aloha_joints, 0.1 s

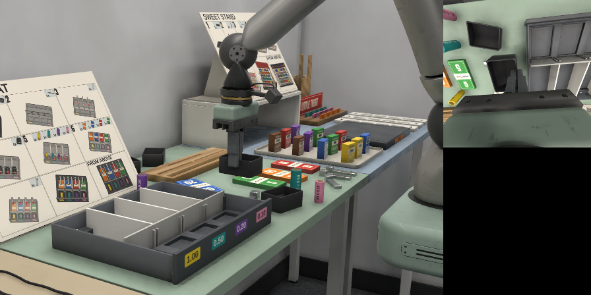R joints -35 19 -8 114 3 47 26, 435 214 109, 0 0 -100, 0 100 0, 2. Torso joints 449. Base. Camera -153 1290 415, 49 -84 -22, -86 -50 2
[-0.611, 0.328, -0.134, 1.987, 0.058, 0.827, 0.446, 0.02, 0.449, 0.000, 0.000, 0.000]

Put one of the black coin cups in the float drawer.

[-0.718, 0.346, -0.135, 1.968, 0.065, 0.828, 0.548, 0.00, 0.450, 0.000, 0.000, 0.000]
